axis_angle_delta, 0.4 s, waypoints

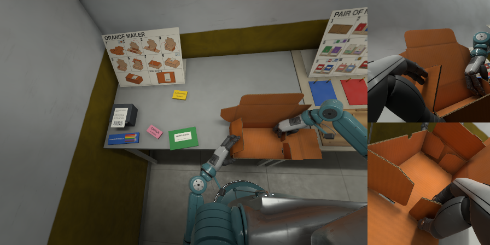R 412 -82 836, -12 1 -99, 3 100 1, 0, tips 16 39 123, 21 50 125, 3 51 123. L 318 145 914, 40 -70 -59, -76 11 -65, 93, tips 15 6 124, 20 -106 123, 4 -99 125. Base. Camera 149 251 1648, 37 16 -91, 5 -99 -15

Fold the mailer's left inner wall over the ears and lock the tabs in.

right position: -0.1 -0.2 -1.1; rotation: -0.43 0.89 0.13 1.3; thumb: 0.4 3.3 -1.8; index: -0.2 -2.3 -1.2; middle: 0.2 -0.9 -0.5
left position: 0.1 -0.2 -0.1; rotation: 0.57 -0.03 -0.82 0.3; gripper: 7.9; thumb: 0.0 -1.2 0.1; index: 0.1 0.2 0.0; middle: 0.0 0.5 0.0
base: 0.0 0.0 0.0
